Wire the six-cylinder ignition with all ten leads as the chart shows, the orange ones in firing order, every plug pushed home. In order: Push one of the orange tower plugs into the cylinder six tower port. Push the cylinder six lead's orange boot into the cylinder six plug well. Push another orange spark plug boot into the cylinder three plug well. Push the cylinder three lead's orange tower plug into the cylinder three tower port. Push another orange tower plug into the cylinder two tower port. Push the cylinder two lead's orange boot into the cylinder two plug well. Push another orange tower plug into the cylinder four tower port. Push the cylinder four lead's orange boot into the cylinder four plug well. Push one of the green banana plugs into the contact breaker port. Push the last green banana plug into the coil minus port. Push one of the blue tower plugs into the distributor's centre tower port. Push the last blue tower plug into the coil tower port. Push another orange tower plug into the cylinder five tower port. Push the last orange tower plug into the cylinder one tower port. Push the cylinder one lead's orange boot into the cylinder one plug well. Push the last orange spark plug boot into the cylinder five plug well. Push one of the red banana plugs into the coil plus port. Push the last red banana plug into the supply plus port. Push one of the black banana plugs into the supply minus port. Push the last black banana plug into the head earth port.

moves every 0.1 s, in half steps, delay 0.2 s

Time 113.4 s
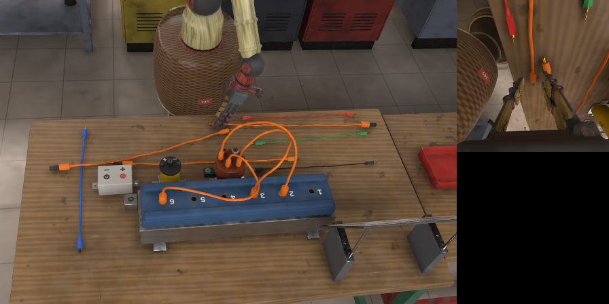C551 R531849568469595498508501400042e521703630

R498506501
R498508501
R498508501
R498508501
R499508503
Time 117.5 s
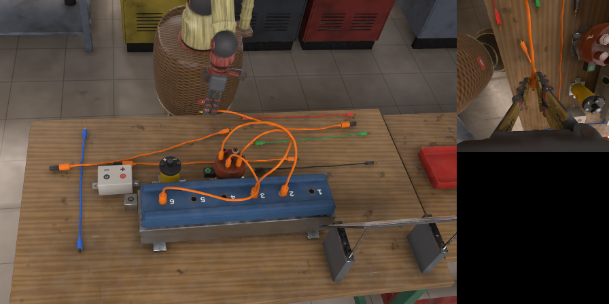C551 R519820552491600497504497400015e511691640

R446398438496504475500
R449400438496506475500
R449402438498506474500
R457414441498504474500
R467430447497504472500
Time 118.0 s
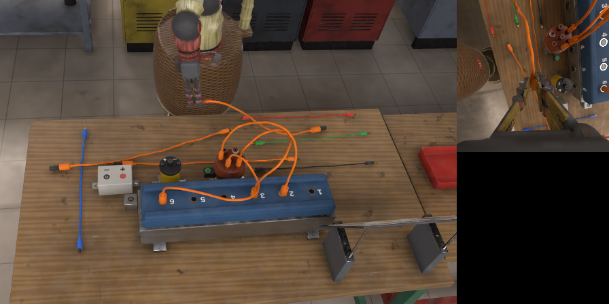C551 R506793535515599494499494400015e507687635

R482454455497506468500
R495474462495506464500
R509500469495506460500
R521520476495508455500
R537548484496510453500
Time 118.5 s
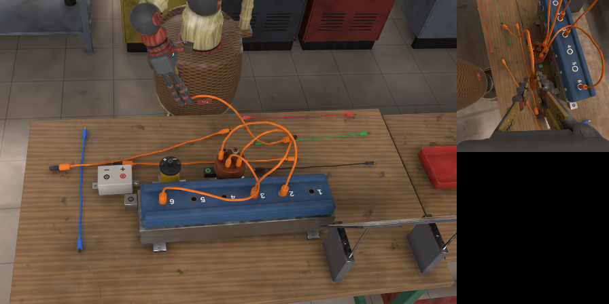C551 R497774519544589491492494401015e500687622

R548566489495510451500
R561584496495508451500
R565592501495508454500
R564590502495508460500
R562580503498508465500
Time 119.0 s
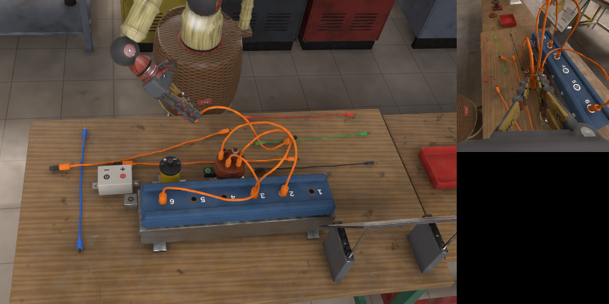C551 R505785513574565484483495401015e492696610

R555568503499506471500
R549558504499504476500
R542546503498502483500
R534534501499502489500
R525522501
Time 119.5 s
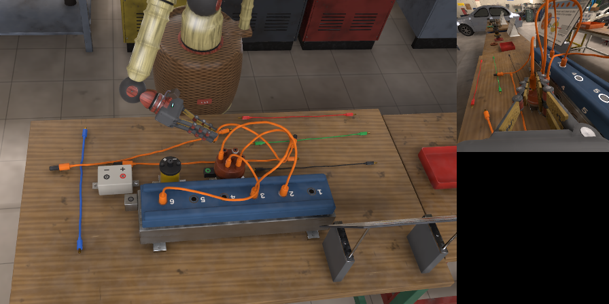C551 R521807512591535478476499403015e487710599

R519514502501500497500
R514506502
R508502503
R504500503
hold
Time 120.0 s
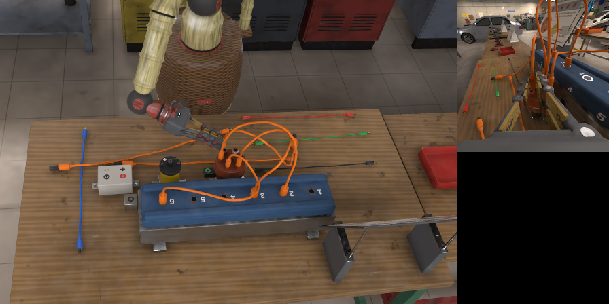C551 R527813512593530477476500403015e488715594

hold
Re504512509
hold
hold
hold
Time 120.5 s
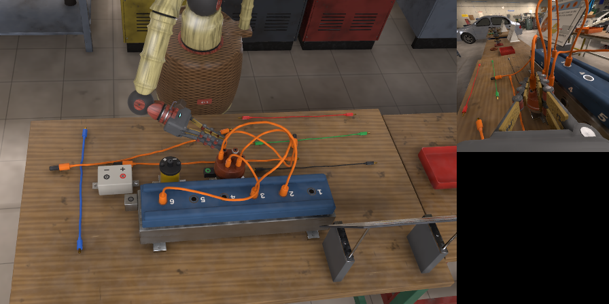C551 R528814512593530477476500403015e488716595

hold
hold
R502496504
R506496504
hold
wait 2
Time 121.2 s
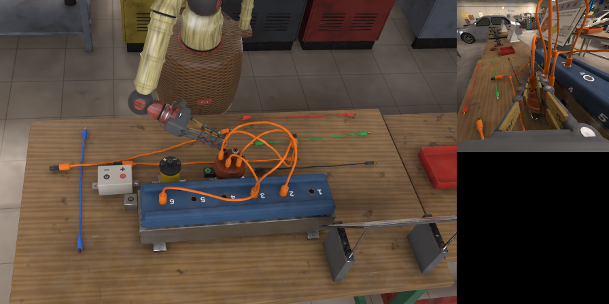C551 R528814512593530477476500403015e489716595

R502498504497500499500
R503500505
R504502507496500497500
R504500507496500497500
R504502507
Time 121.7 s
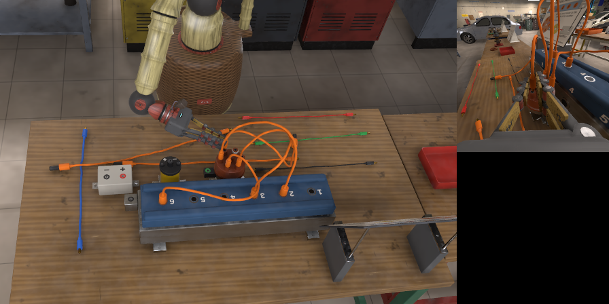C551 R529814512593529476476499403015e489716595

R504502504
R505502502
R504502500
R503504501
R501506502
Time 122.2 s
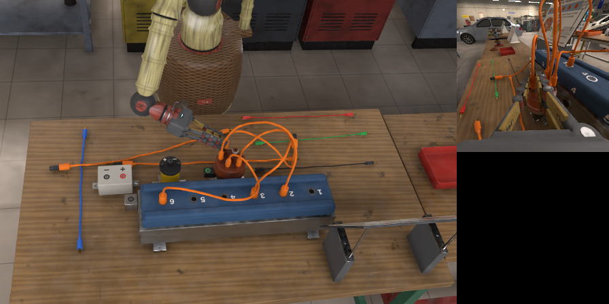C551 R529816513593528476476498403015e489717595

R502506504
R502508504
R502510504500500500500
R502512504
R502510504
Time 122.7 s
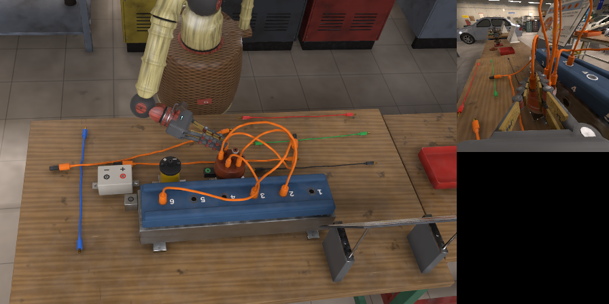C551 R529817513593527476476498403015e488719594

R502512504
R502512504
R504512504
R504514504
R503512505
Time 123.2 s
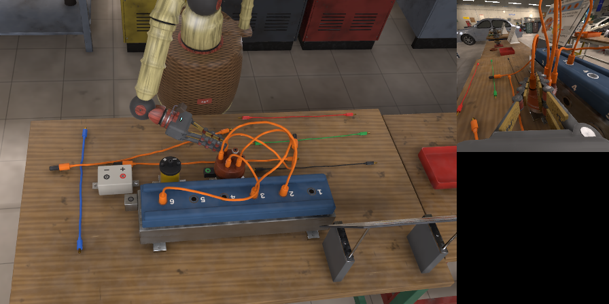C551 R529819513593526476475498403015e488720592

R503512505
R503514505
R504516504
R504518504
R501498502500500500500
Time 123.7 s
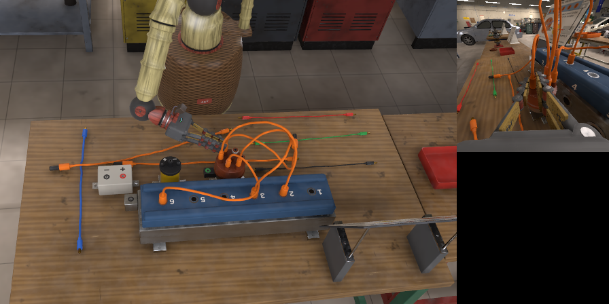C551 R529820513594525476476498403015e487721592

R502498504502500504500
hold
hold
R502498504
hold
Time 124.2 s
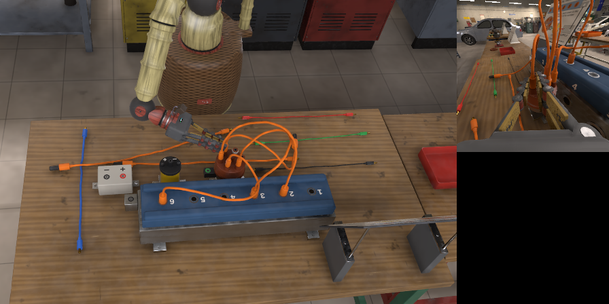C551 R529820512593526476476498403015e488721592

hold
R503498505501500502500
R503496505
hold
R503494505
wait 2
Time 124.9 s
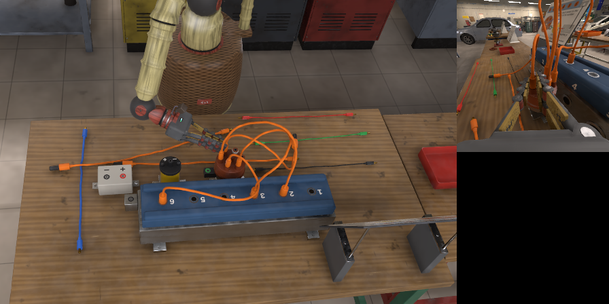C551 R529819512593527476475498403015e488720593

R502496504500500500500
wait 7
R502496504500500500510
R502496504500500500508
hold
R503496505
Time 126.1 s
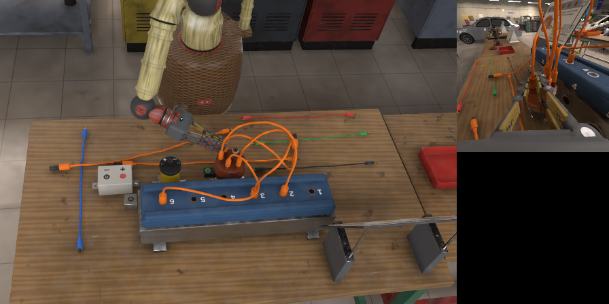C551 R529819513593527475475498403015e488720593

hold
hold
hold
hold
hold
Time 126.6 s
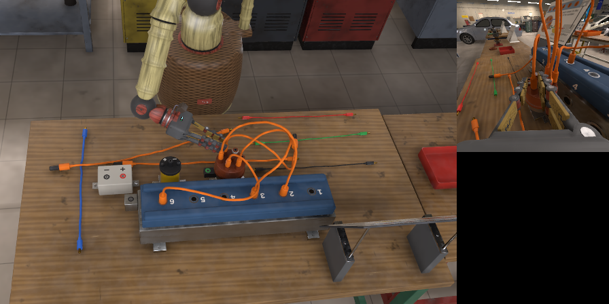C551 R530819513593527476475498403023e488719593

R501496502
hold
R496494504
R487492506
R479488511498498501500
R471484519493496504525
R471478535484492508500
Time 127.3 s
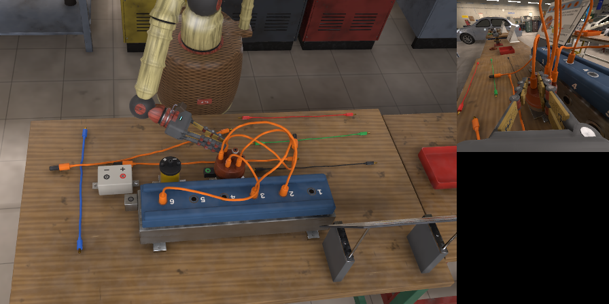C551 R528819513593527476475498403023e487719593

R475472553473486513500
R491466567459476521500
R509462576448466526500
R526460579443460529500
R538458575442456527500
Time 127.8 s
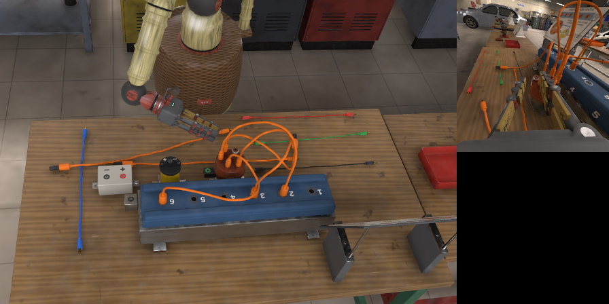C551 R521813524592532479487476404037e487713603

R546460569443450524500
R549462562442448523500
R551464557444446522500
R552466554446444518500
R555470551447442515500
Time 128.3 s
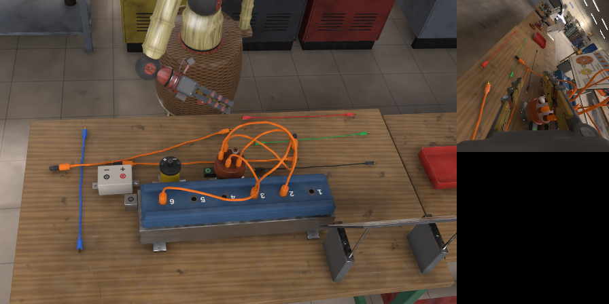C551 R531803543589546495532431435048e498703621

R557474547448440513500
R559478542451438509500
R560484539453436508500
R562488534454436505500
R564492528456434502500
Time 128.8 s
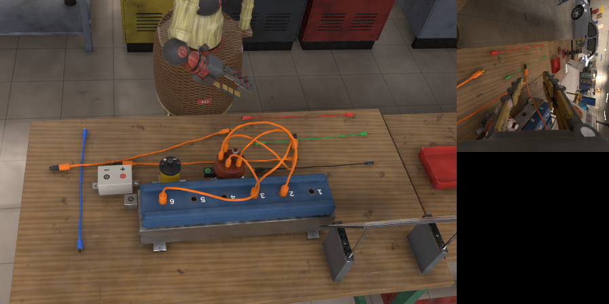C551 R546796556579560513561420500048e507698634

R564500524460432500500
R564506517462432499500
R564514512462432497500
R564520508464430496500
R561526501468430494500
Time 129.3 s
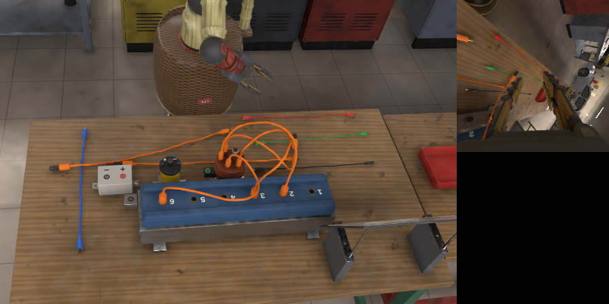C551 R563796563562571532541436565048e511699634

R560532494469430491500
R558542486470430490500
R556546483472430489500
R552550478474428488500
R549556473473428487500
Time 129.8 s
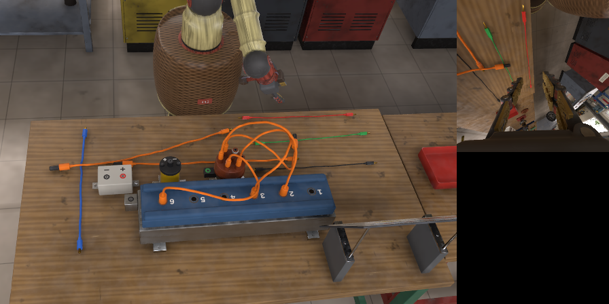C551 R581805562541580544482460590048e521704620

R546560470475428486500
R544562467477428485500
R539564462478428484500
R537566461481430485500
R529568465484440486500
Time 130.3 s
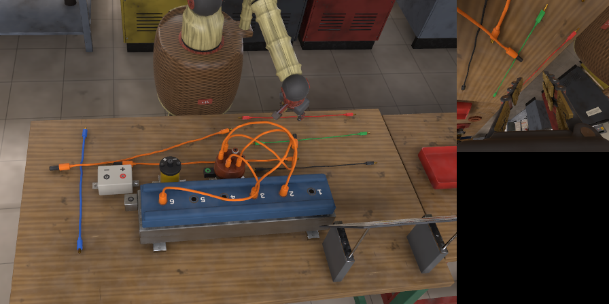C551 R593820555520586547427481566048e536715604

R521566471486452489500
R512558480489468492500
R505546488493482495500
R500534496496492497500
R497520499
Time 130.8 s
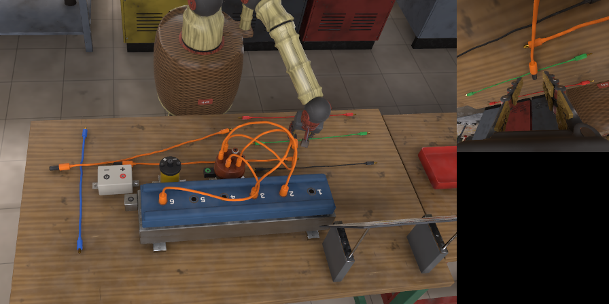C551 R603841545504591542401498514048e548728594

Re495534507
R496498502
Re496520506
hold
hold
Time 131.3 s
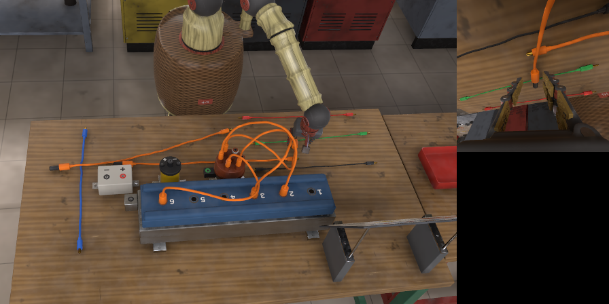C551 R603846544503591541401499510048e548733593

hold
hold
R496496502
R494496501
hold
hold
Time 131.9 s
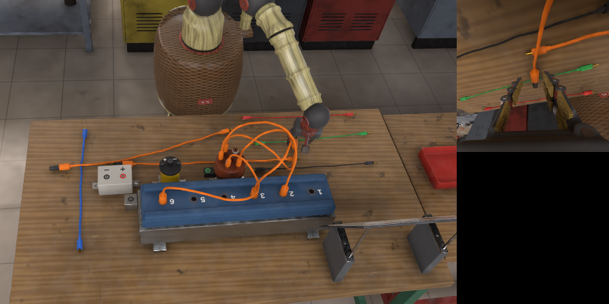C551 R603846545503591541401499511048e548733594

hold
R497498504497500499482
R493500504495500498500
R491500504493498499500
R493500504493498499500
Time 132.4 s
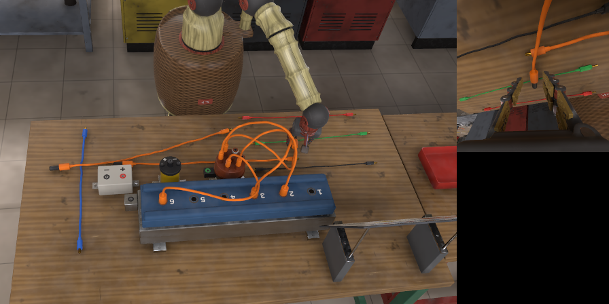C551 R602847545504592540401499511048e548733594

R494504505
R496506502
R498508501
R498506501
R499504503
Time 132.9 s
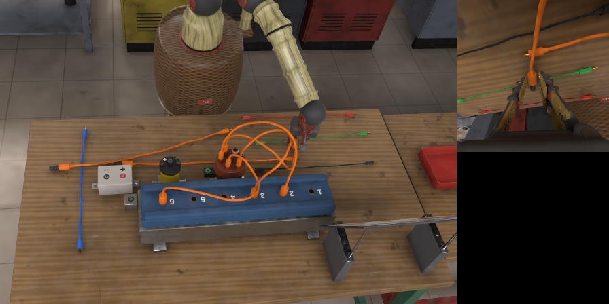C551 R601849545504593536400500510030e547732596

R497506504
R496506502
R498506501
R498506501
R499508503
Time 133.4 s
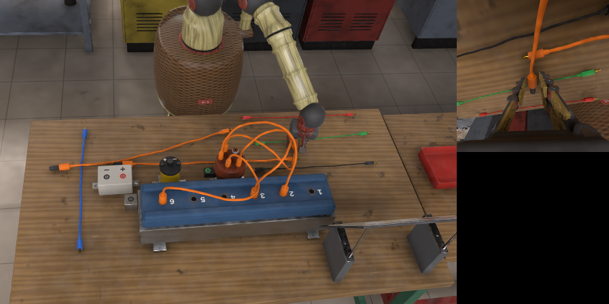C551 R601851545504593536400500510030e547734595

R498508501
R498506501
R498496501
hold
hold
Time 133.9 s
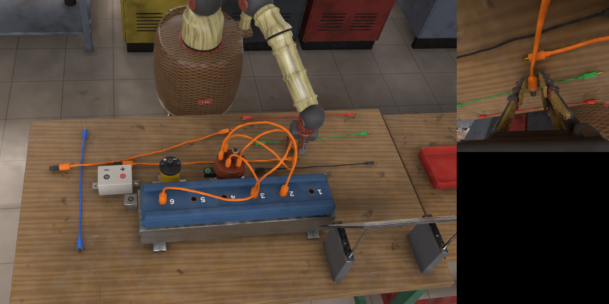C551 R601853545504593536400500510030e548735595

hold
hold
hold
R496498502
R496498502500500500470
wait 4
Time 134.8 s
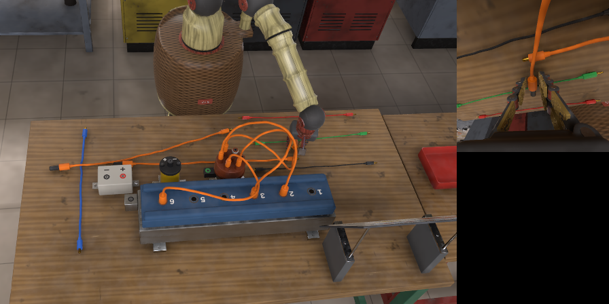C551 R601853545503593536400500510030e548735595

hold
hold
hold
hold
hold
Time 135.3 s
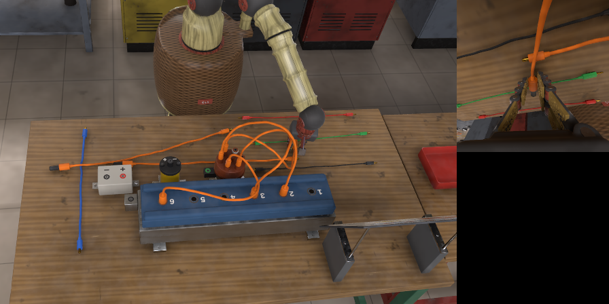C551 R601853545503593536400500510022e548735595

hold
hold
R499490503
R497480504
R495466503500504500500
R488454504501508502500
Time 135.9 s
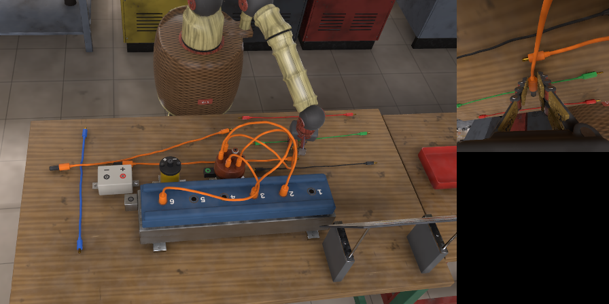C551 R601853545503593536400500510021e548734595

R480444505504518503500
R470440506504528504500
R460436505507540505500
R454434503507550505500
R453432497507556505500
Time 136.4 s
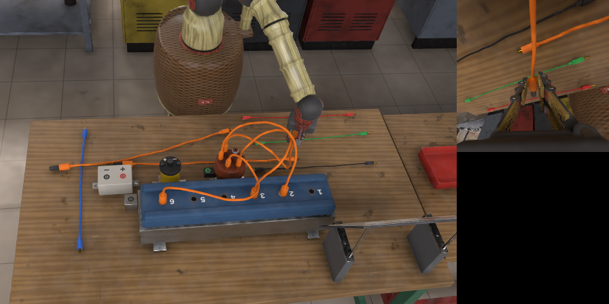C551 R598841546507593537403498523021e543727599

R455428491507558505500e460468522
R457424486507558505500e461472524
R461424484506558504500
R463422480507558501500
R464422478509558500500
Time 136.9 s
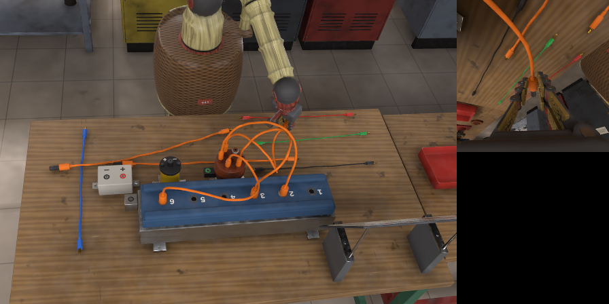C551 R586823544522591534428491568021e530716607

R462420474509556500500
R464420473508556498500
R464420473508558498500
R465418471510558497500
R464418469511556495500
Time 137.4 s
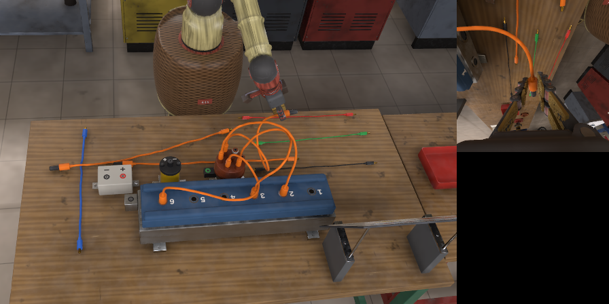C551 R577802537539589524474485595021e520706616

R465418466512556492500
R464420464513556491500e482484513
R463418463513554491500e484486513
R462420461514554488500e487486509
R461418457516554487500e487486505
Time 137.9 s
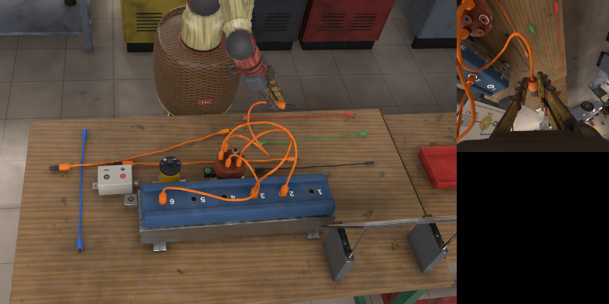C551 R569783529551585510521476595021e514699623

R460420455517554485500
R459422454519554484500
R457424450521552483500
R457428446520550481500
R455434442521550478500
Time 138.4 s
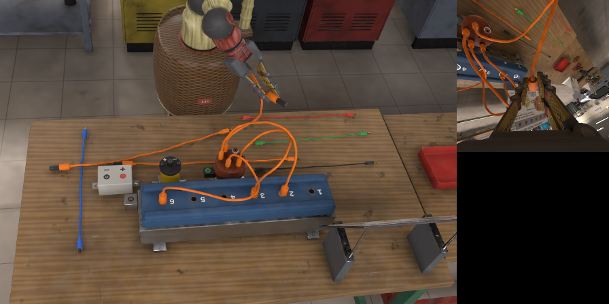C551 R559761517562578493561458567021e510695625

R452440439522548478500
R448452437526546476500
R448468432529546477500
R448490432530544476500
R452508435532542475500
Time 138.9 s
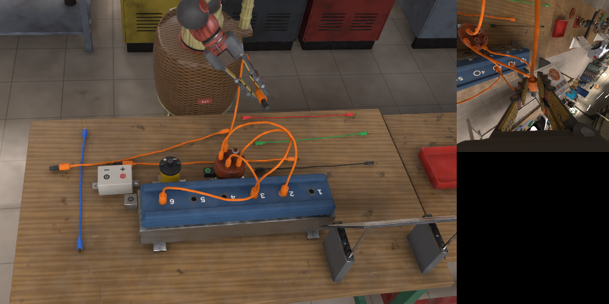C551 R545743498569568478572433518021e507692618

R456528444534538474500
R462542452537536475500
R469556460541534475500
R472562467541530475500
R475570472543530474500e478542444
